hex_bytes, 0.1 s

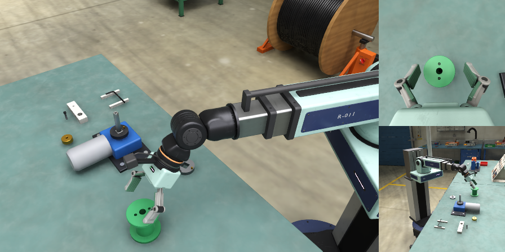R -126 653 459, -53 78 -32, -52 0 86, 94. Base. Camera 755, 0 66 75, 100 0 0

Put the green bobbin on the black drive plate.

7C97FA83F80080080005C800800800
